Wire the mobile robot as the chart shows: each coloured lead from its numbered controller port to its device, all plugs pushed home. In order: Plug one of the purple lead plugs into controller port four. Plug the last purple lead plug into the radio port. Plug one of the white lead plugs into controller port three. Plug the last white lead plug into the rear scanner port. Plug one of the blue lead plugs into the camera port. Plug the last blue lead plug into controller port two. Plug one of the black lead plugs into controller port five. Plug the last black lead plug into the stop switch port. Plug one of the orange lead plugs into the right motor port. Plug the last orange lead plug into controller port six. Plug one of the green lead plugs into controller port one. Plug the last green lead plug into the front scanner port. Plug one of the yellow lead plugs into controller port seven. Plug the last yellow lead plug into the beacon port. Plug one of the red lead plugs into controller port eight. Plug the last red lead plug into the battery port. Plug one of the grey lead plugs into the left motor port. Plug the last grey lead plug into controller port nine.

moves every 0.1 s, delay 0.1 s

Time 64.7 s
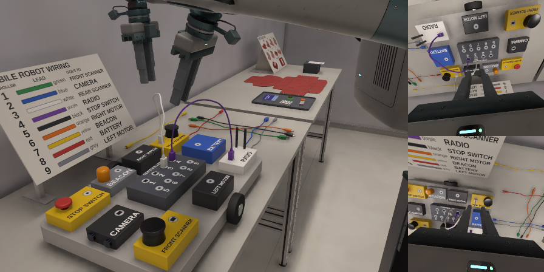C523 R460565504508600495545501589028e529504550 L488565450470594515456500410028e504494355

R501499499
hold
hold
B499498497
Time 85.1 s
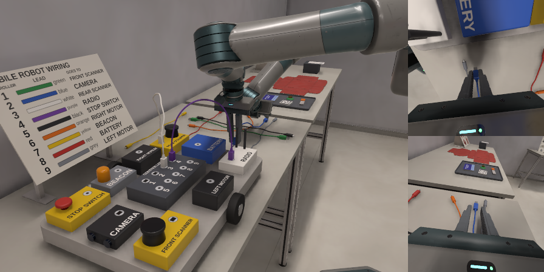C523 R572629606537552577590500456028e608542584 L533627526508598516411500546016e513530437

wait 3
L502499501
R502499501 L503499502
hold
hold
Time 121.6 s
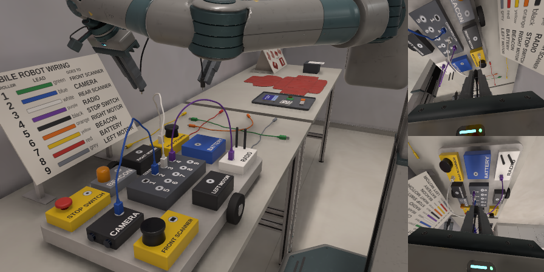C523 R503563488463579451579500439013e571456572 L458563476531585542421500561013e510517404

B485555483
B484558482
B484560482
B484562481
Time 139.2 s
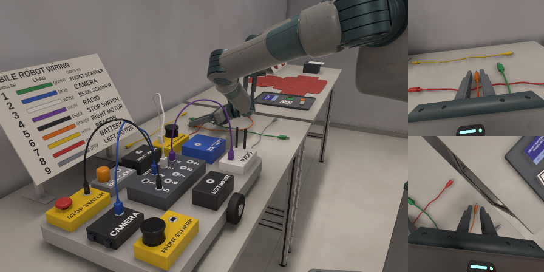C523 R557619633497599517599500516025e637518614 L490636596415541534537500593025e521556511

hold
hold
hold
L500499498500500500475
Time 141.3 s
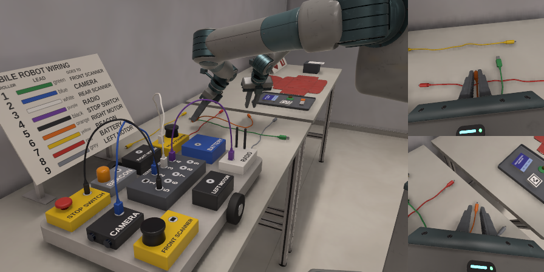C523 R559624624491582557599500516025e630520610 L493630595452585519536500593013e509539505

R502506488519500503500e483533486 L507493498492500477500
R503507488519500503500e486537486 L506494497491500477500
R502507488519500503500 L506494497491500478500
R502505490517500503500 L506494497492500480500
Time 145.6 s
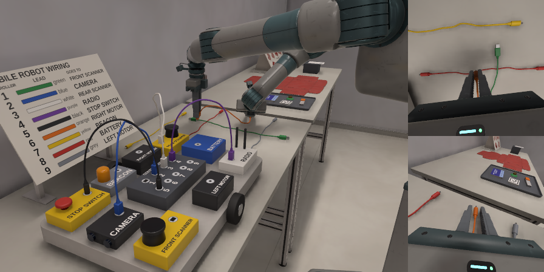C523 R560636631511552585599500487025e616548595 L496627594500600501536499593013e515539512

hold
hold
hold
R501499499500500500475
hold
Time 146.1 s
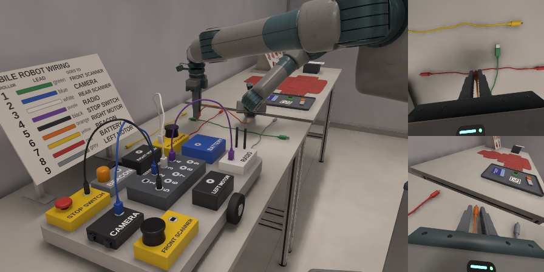C523 R560637631511552585599500487025e617549595 L496627594500600501536499593013e515539512

hold
hold
R501497499499500500500 L502498499
R500494496497501500500 L502497498499500499500
R499488493494503501500e499488504 L503495497499499498500
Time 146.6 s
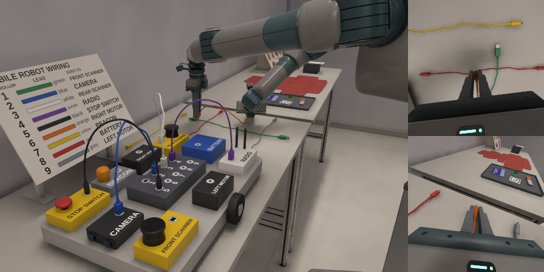C523 R560637631511552584599500487013e617548595 L496627594500600501536499593013e515539512

R498481487490505502500e500481507 L503492495499498497500
R496473480485508503500 L504488493499497496500
R495467472482510503500 L504483490498496496500
R492462464482512504500 L505477486498496495500
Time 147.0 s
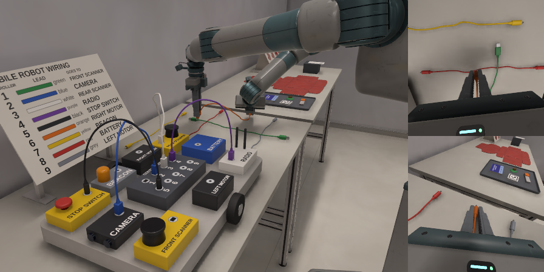C523 R560632627513561578598501483013e617543597 L497625593503600499534500594013e514538511

R489461456483513505500 L505471482498495495500
R487461449484514505500 L504467478499495495500
R485462445485515505500 L504464476499495496500e479483480
R485462443486515505500 L504463475498495496500e481481479
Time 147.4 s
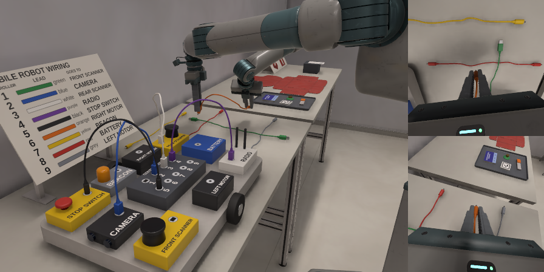C523 R555618612520578560594501467013e615534599 L498615587509600498528499596013e506533503

R484462442486515506500e482479489 L504462476498494496500
R485462443486515507500e481475489 L504461476498494495500
R485461443487515507500e482466489 L504461476499494495500
R486462442487515508500e483468489 L504461475499494496500
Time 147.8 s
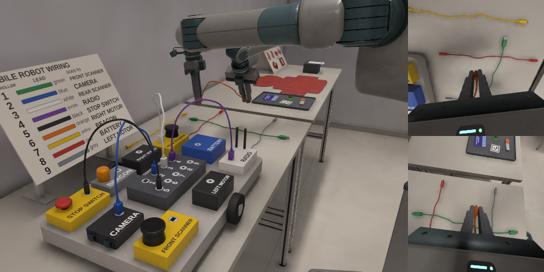C523 R551607595523586545588501453013e611528596 L499604580513599497523500597013e501528497

R485462442487515508500e487474490 L504462475499495496500
R485463442487516509500e491484492 L504462476499495496500
R485464443487516510500e492488493 L505464476498495495500
R486468443488516511500e495495495 L505468477498494495500
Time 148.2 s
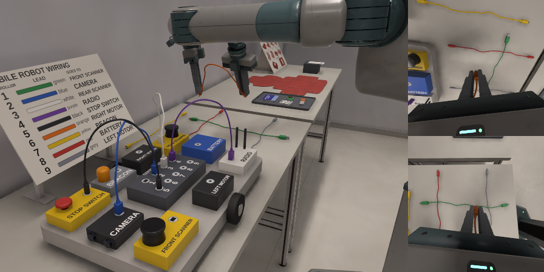C523 R544593573521595525577500436013e606518593 L500590571518598498516499599013e494520486

R486470443488515512500e496497496 L505472477499494495500
R486473443488516513500e497501497 L504475477499494495500
R486476443488516514500e498502498 L505478476499494495500
R486478442488516515500e498504498 L505481476499494495500
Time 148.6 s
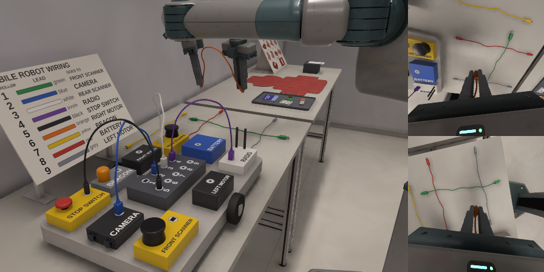C523 R540585556512599511566501425013e605517592 L501582564523597498510500600013e491518480

R486479442488516516500e498505498 L505481477499494494500
R485479442489516517500e497504497 L505482477499494494500
R485479442490516517500 L505482477499494494500
R485479442491515518500 L505482477500494495500
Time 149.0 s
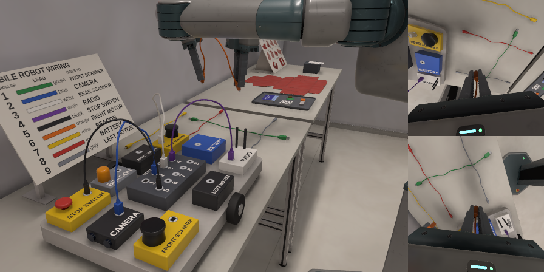C523 R535578537494600498550501413013e605517591 L502576557529596499502500600013e488516472

R486478442491515518500 L504481477500494495500
R486479442492516518500 L505481477500494495500
R486478442493516518500 L505482477500494495500
R487479445495515518500 L505483478500495495500
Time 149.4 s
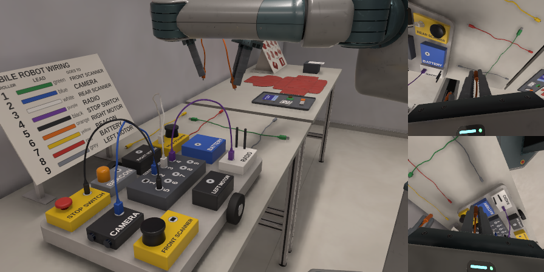C523 R529571517473596491533501406013e601518587 L503570549534594502495500600013e486516463

R488481449496514517500 L504484480500495495500
R491485459497511514500 L504486484500496496500
R494489470497508510500 L504490488500497497500
R497492482498505507500 L503493493
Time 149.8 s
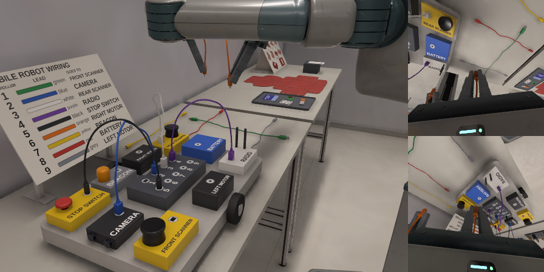C523 R524564498452588493515500401013e594517577 L504564541540592505489500599013e484515454

hold
hold
hold
hold
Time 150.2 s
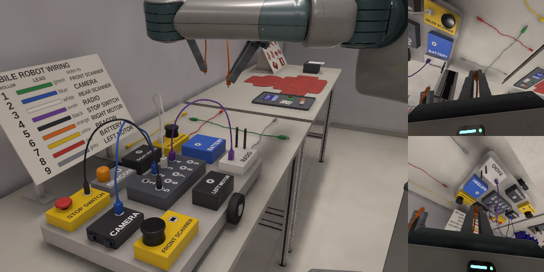C523 R523563495448585493512500401013e593518576 L504563540541591505488500599013e484515453

hold
hold
hold
L503499501
hold
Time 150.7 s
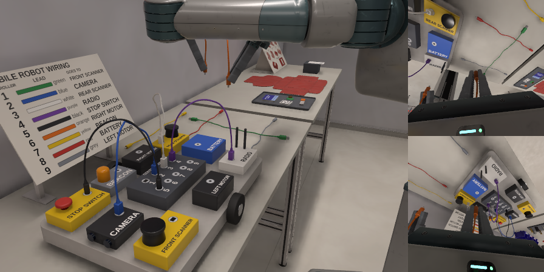C523 R523563495448585493512500401013e593518576 L504563540541591505488500599013e484515453

hold
hold
hold
B500503501
B501511506
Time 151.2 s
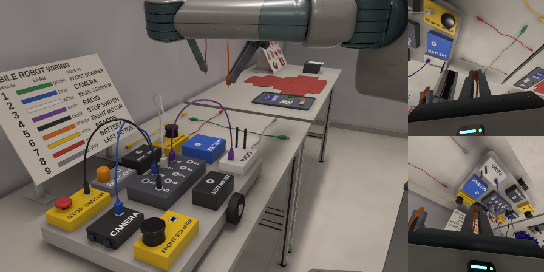C523 R523563495448585493512500401013e593518576 L504564540541591505488500599013e484515453

B502523512
B502534519
R496501495501500499500 B502544524
B502552528
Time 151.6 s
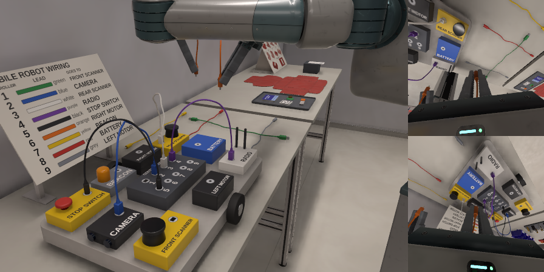C523 R512563481449585490517499402013e576518565 L490564526540591506483501599013e474515437

B503557530
R502499499 B503558532
B503556531
B502551528
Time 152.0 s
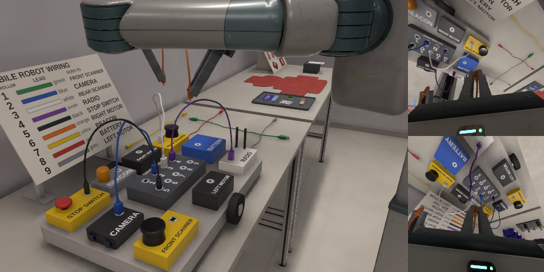C523 R493563456450586487525500403013e555517548 L468564499540591510475500597013e462515414

B502544524
B502534520
B501523514
B500511507
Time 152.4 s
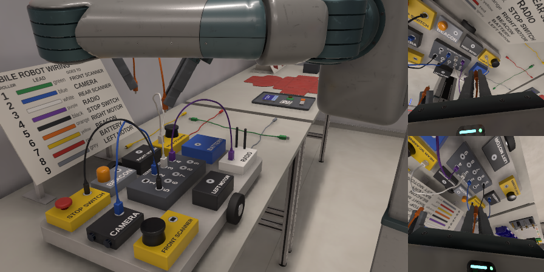C523 R480563434451586484532500405013e532517528 L452564475539591513468500595013e450515386

hold
hold
hold
hold
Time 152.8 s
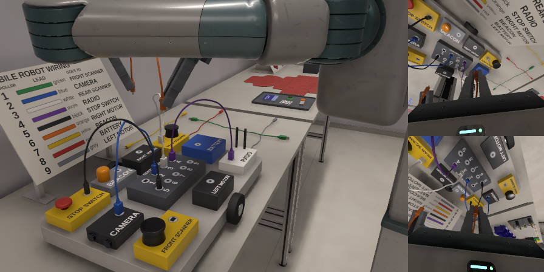C523 R481563435451585483532500405013e532517527 L453563476538591513468500595013e450515385

hold
hold
hold
hold
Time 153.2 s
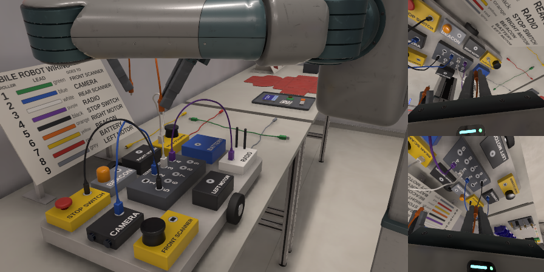C523 R480563434451586483532500405013e531517527 L452564474539591513468500595013e450515385

hold
R502504500 L502504500
R502511500 L501510500
R502523501 L502522501
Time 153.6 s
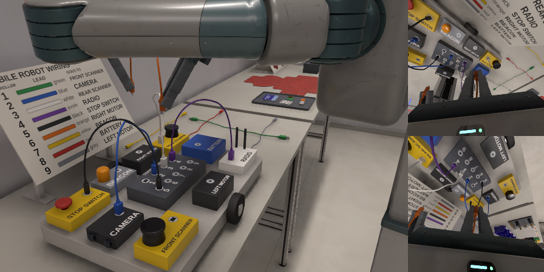C523 R480564434451586483532500405013e532518527 L452564475539591513468500595013e450515385

R503534503 L503533503
R504545505500500501500 L504544504500500499500
R504552506 L505551505
R504555505 L504554504e502526503
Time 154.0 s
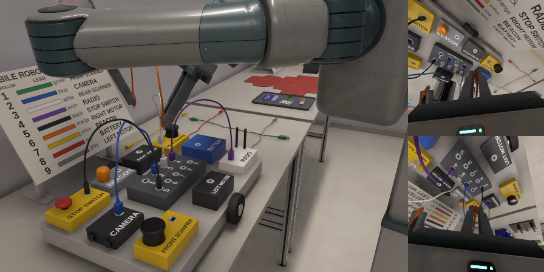C523 R481578435451585483532500405013e533528529 L453578476540591513468501595013e450523386

R504554504500500501500 L504553504e502523504
R504550502 L503548503
R504546502e508530503 L503544502
R503539501e507525502 L502537501
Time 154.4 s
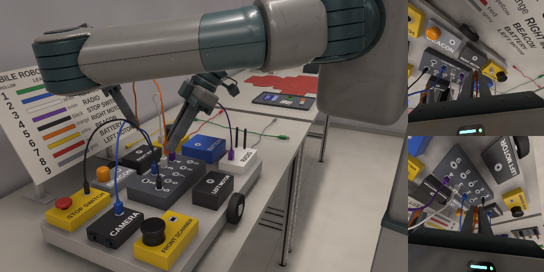C523 R481594436450585483532500405013e535537529 L454594477540591513468501595013e451528386

R502532501e506521501 L502531500
R502523500e504515500 L502522501
R502515500e503510500 L502515500
Re502505501
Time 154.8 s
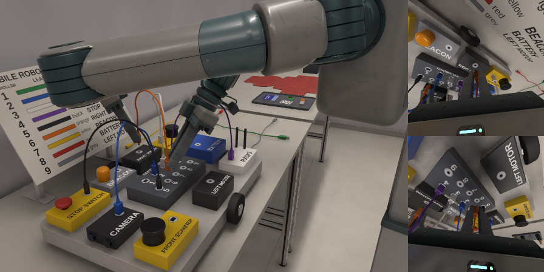C523 R481605437450585483532500405013e537545529 L454604477540591513468501595013e452534387

hold
R501500500
hold
R501499500
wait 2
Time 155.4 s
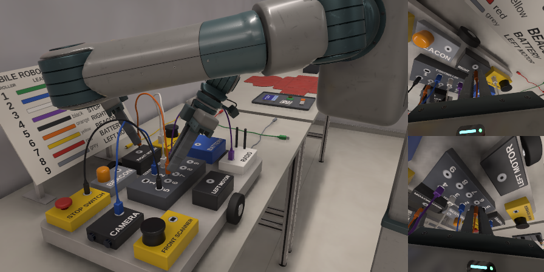C523 R482606437450585483532500405012e537546529 L454605477540591513468500595013e452535387

hold
hold
L501499499
R501498499
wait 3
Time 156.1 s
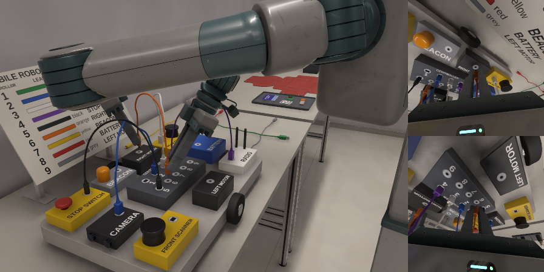C523 R481606436450585483532500405012e537546529 L454606477540591513468500595013e452535387

hold
R501501500 L501500500
R501503500 L501502500501501500500
R501507500499501500500 L500505500
R501508499 L500507500
R501509500 L500508500
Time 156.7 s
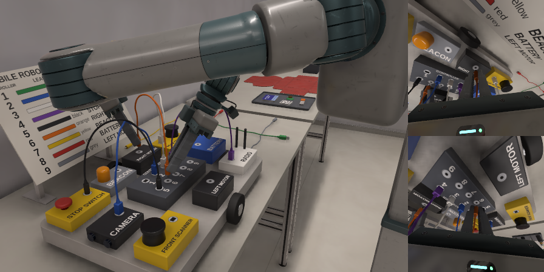C523 R481608436450585483532500405012e538548529 L453607477540591513469500595013e452536387

R501508500500500501500 L501508500500500500500
R502507500 L502506500
R502505500 L502505500
hold
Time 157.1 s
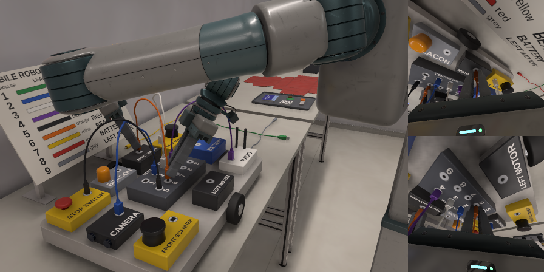C523 R481610436449584483531500405013e538549529 L453609477540591513469500595013e452537387

hold
R501503500
hold
hold
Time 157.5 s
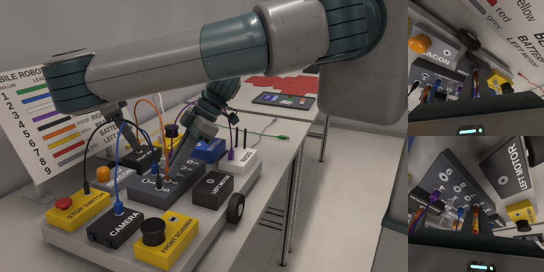C523 R481611436449584483531500405013e538550529 L453610477540591514469500595013e452537387

R501505500 L501505500
R501508500 L501507500
R501510500 L501510500
R501512500 L501511500
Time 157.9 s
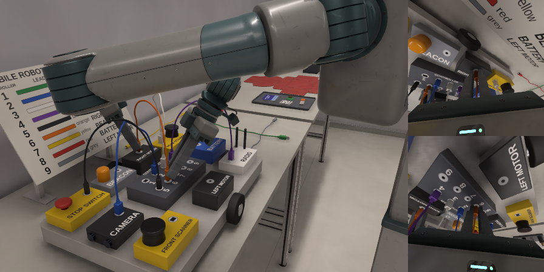C523 R481611436448584483531500405013e539550529 L453610477540590514469500595013e452538387

L501511500
hold
hold
R502503500500500499500 L501502500500500500500
R502500500500500500512e499497501 L501499500500500500512
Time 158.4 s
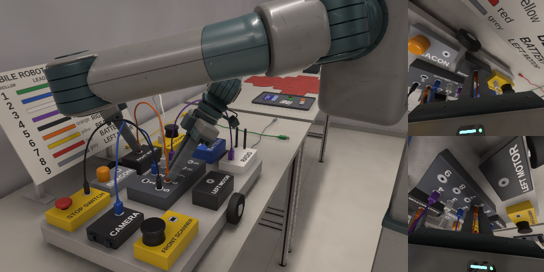C523 R481612436448584483531500405013e539551529 L453611477541590514469500595013e452538388

R502499500 L501498500
hold
R503496500
hold
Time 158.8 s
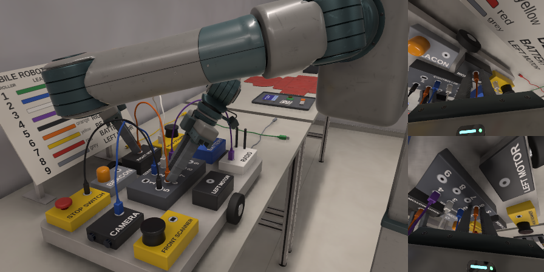C523 R481613436448584483531500405025e539551529 L453612477541590514469500595025e452539387

R504495501 L501495500
R505492502 L498492500
R508485503 L495484498
R512478504 L493476497
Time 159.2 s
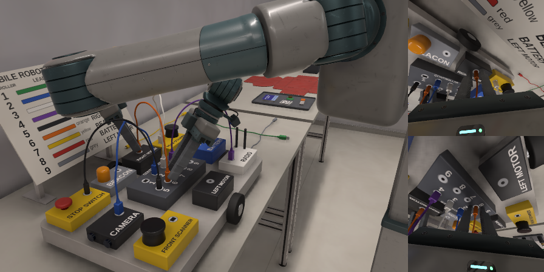C523 R482611436448584483531500405025e539549530 L453610477541590514469500595025e452537387

R515467504500501498500 L491465496499500502500e497481499
R516458504501500496500 L491457496499500505500e496475499
R515449504503500491500 L491449497497501509500e496468499
R513443504504500488500 L492444497496501512500e496465502
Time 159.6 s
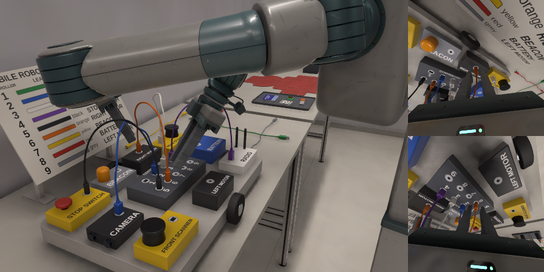C523 R486602438449585483531500405025e538544531 L450600475539591513469499595025e451532386

R512438503505500485500 L493440497495500515500e496461505
R511436503505500484500 L494438498495500516500
R510439502505500484500 L496441498495500516500
R509445502505500485500 L497447498495500514500
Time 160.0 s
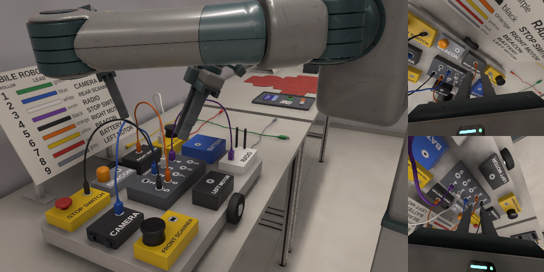C523 R489582439463592488531500405025e533528529 L446581474524597509469499595025e450520386

R507458501504500488500 L498460499496500511500
R506471501503500492500 L499473499497500507500
R504484500 L500485500498500504500
hold
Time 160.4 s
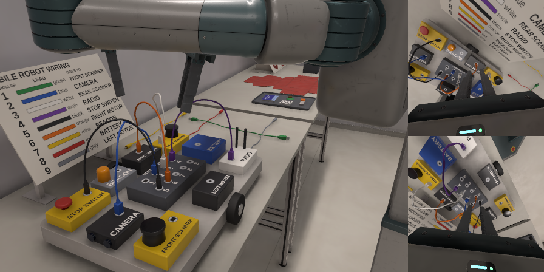C523 R491567439477597492531500405025e531516525 L445567474510599504469499595025e450511388

hold
hold
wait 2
R501500500
hold
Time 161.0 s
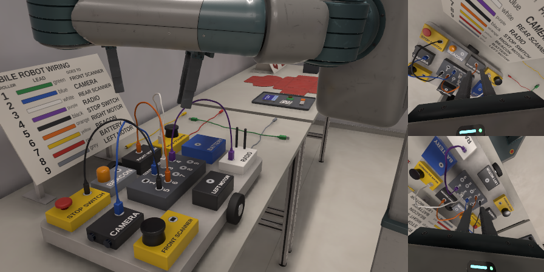C523 R491565439478597493531500405025e530514524 L445565474509600503469500595025e450510388

R501500501
hold
L502499500
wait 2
B501498499
B503490496
B507478491
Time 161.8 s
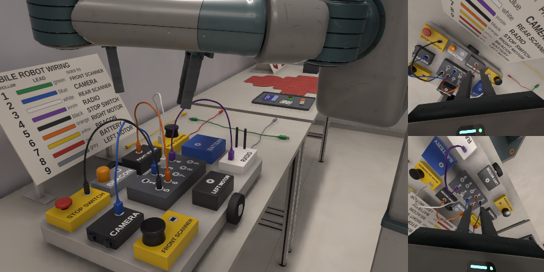C523 R492565440478597493530500405025e532515526 L445565474509600504469499595025e451510390

B510466486
B513455481
B516447477
B518441474
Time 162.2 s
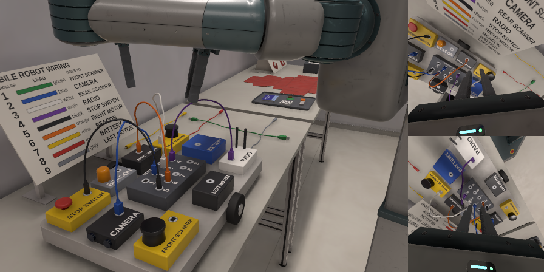C523 R497565457478597494527501404025e540515541 L452565493509600503473499596025e454510408

B518437473
B518436472
B518437473
R502499499 B518440474
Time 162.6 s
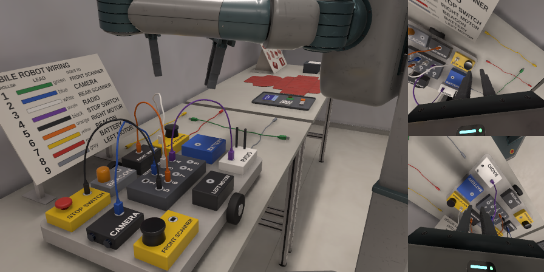C523 R512565495477597496518500402025e564515577 L470565535509600502482500598025e466510453

B516446476
B514454479
B511463483
B508473489
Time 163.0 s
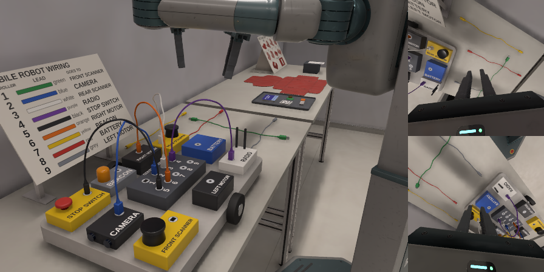C523 R525565523477597497512500401025e581515599 L486565565509600501488500599025e475510481

B504486494
hold
hold
hold
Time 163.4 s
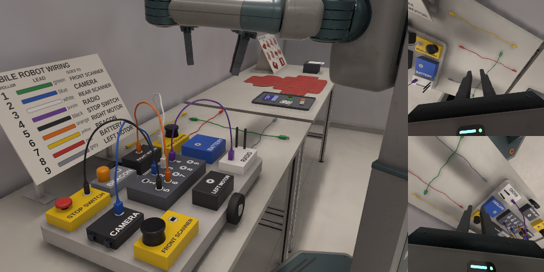C523 R529565529477597497510500401025e584515602 L491565572509600501490500599025e477510486

hold
hold
hold
hold
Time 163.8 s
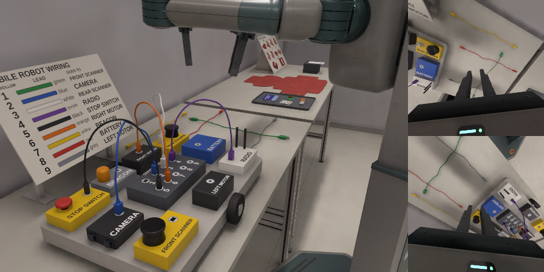C523 R528565528477597498510500401025e584515603 L490565572509600501490500599025e477510487

hold
hold
R506501502 L503502503500501501500
R513504507500501500500 L505505508500501502500
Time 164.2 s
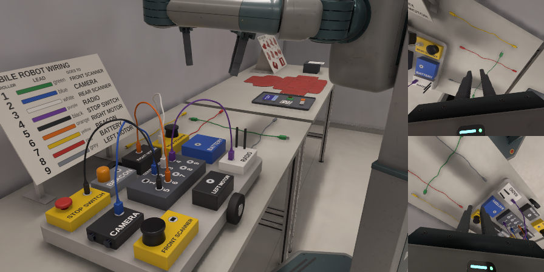C523 R528565528477597498510500401025e584515603 L490565571509600501490500599025e477510486

R524510513500502499500 L508512516499502504500
R534515519500503498500 L509518523499503506500
R544521523500504497500 L511525530499504508500
R551524527500505496503 L512529534500505509503
